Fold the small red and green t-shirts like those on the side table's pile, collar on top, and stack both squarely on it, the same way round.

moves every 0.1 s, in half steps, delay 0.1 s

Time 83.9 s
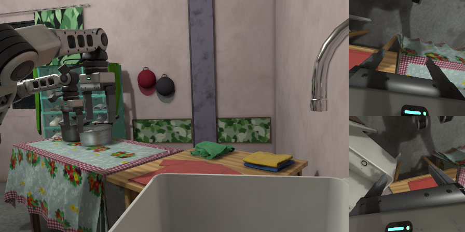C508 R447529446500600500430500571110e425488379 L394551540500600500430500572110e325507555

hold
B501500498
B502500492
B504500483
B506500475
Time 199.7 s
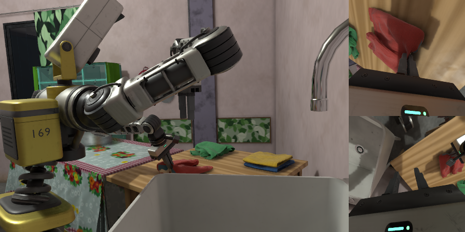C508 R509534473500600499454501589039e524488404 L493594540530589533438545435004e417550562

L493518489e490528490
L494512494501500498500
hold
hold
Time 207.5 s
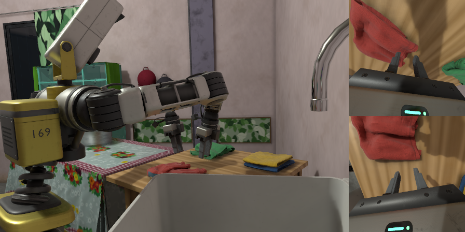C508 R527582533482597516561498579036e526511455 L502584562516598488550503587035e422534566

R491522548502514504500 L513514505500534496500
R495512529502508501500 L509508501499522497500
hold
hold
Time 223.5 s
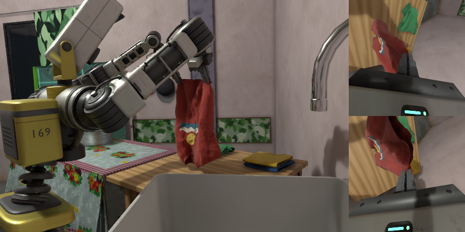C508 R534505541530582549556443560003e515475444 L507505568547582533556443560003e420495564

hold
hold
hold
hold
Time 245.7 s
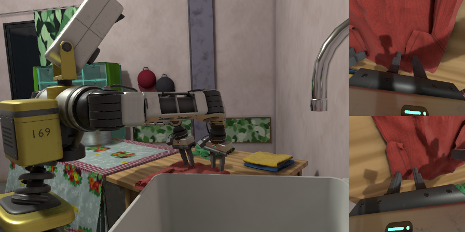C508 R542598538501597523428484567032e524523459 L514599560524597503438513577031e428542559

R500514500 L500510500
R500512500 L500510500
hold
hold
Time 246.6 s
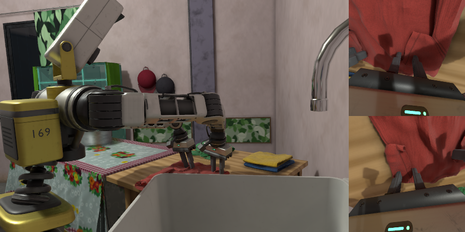C508 R541601539501597523428484567027e524525460 L514601560524597503438513577026e428543558

R496500502 L503500495
R496500502500500500494 L503500495500500500495
R496500502 L503500495
R497500505500500500497 L504500498
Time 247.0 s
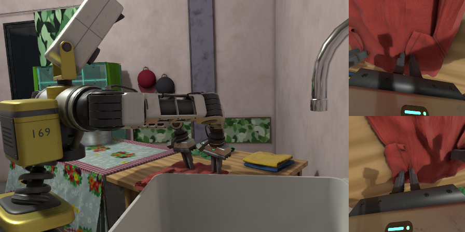C508 R541601539501597523428484567015e523525460 L514601559524597503438513577014e429543557

R498500503
hold
R500500500500500500494 L500500500500500500493
R500500500500500500494 L500500500500500500493
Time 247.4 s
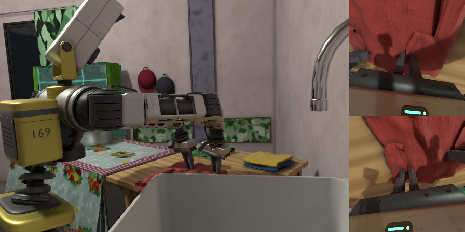C508 R540601540501597523428485567012e523525461 L515601559524597503438513577014e430543557

L500500500500500500495
hold
hold
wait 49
R500494500 L500488500
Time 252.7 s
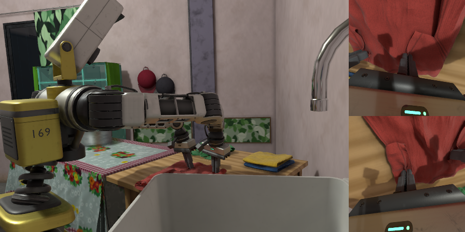C508 R540601540501597523428485567003e523525461 L515601559524597503438513577002e430543557

R501486498 L499476502501500503500
R504480498499500497500 L495468504501498503500e501474510
R505478496 L494464506501498503500e498476511
R506476494499500497500 L490460510501498503500e496480511
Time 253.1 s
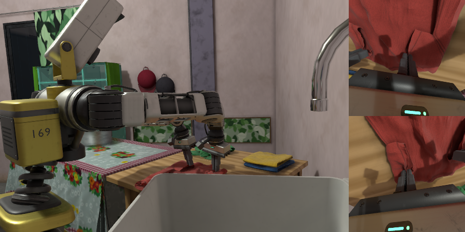C508 R540599540501597523428485567003e524523460 L514597559523597503437512577002e430540558

R507476492 L486458513501498503500
R510474490498500496500 L479458520501496503500
R513474485 L473458526500496504500
R518474480497500498500 L469460530500496504500
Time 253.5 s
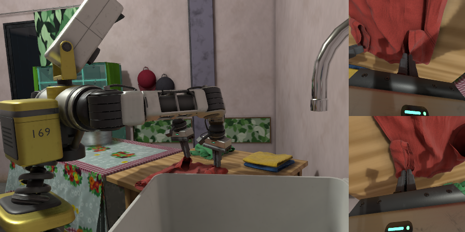C508 R542593538503597522427487568003e525520458 L511588562521598504435511576002e427536561

R521476480497500498500 L464462535501496505500
R522480478498500496500 L458470541
R526482476498500496500e507482483 L455476546501496503500
R528488472498500496500e508486482 L451484548501496505500
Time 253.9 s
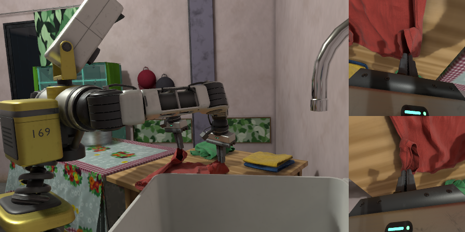C508 R546588534506598520427490568003e527517455 L504580570518598505433508574002e422532566

R528492472498500496500e508488479 L451492548501496505500
R526498471498500496500 L452502546501496505500
R525504473 L452510546
R524510475497500498500 L457518542501496503500
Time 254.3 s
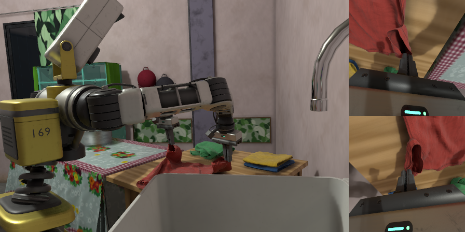C508 R552586527508598519427493568003e528514450 L493578580515599507431505572002e413531571

R522514478497500498500 L462526538502496504500
R520516481498500496500 L467532534501496505500
R516520484498500496500 L471534527501496505500
R512520486498500496500 L478536522e484504504
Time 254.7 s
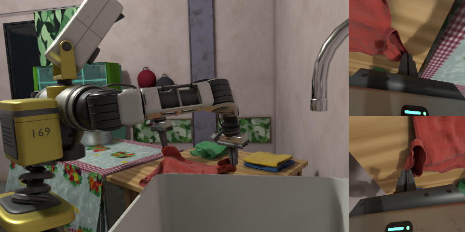C508 R557589522510598516427496568003e529516447 L484584589512599508428503570002e406534573

R510520490 L483538518501498503500e490510501
R506520494499500497500 L488536514501496503500e494512499
R505520496 L491536508
R502520497498500499500 L494532506501498503500
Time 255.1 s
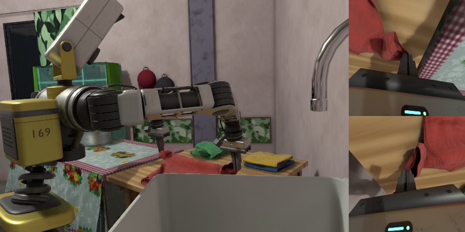C508 R559593520512598516427498568003e530517447 L481591592510599509427501569002e405535573

R503516499499500497500 L498528503501498503500
R509510505 L505518507502498501500
R513506510502500497500 L510506515503500499500
R516504512503500495500 L512502519503500499500
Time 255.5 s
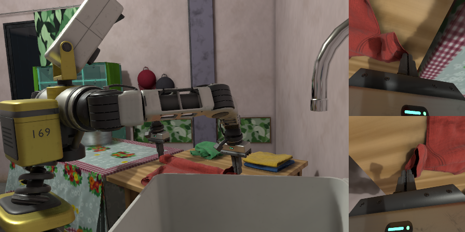C508 R560597520513598515427499568003e529519448 L480597594508599509426500568002e406538572

R516504512503500495500 L512502519
R515502513505500496500 L513502517503500499500
R515502513 L513502517
R516504512504500498500 L511504518503500499500
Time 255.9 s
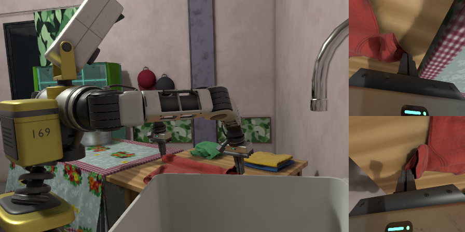C508 R563598523516597518427500568003e528521450 L483598598509599510426500568002e409538571

R514504512505500496500 L511504518
R509502508502500497500 L506502510501500498500
L502500504
hold
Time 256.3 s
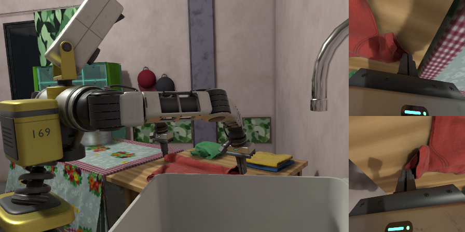C508 R566598526518596520427500568003e528522452 L486598601510599511427500568002e412537570

hold
hold
hold
R498500496 L496502495
R494502494 L493502492
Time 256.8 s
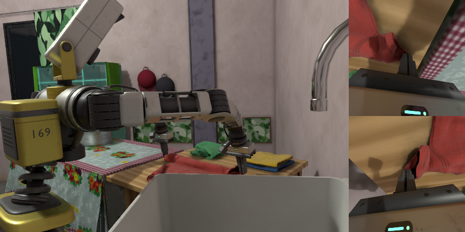C508 R566598526518596520427500568003e528522452 L486598601510599511426500568002e412538570

R492504493 L492504493
R491504492 L492504493
R492504493 L493504492
R492504493 L493504492
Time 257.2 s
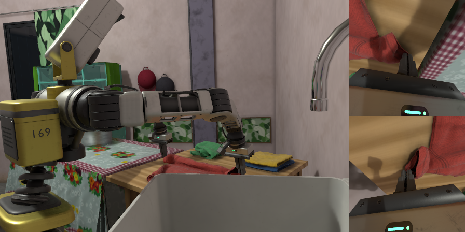C508 R564599524518596520427500568003e528522450 L484599599510599511426500568002e410538571

R492504493 L493504492
R491504492 L491504492
R491504492 L492504491
R492504493 L493504492
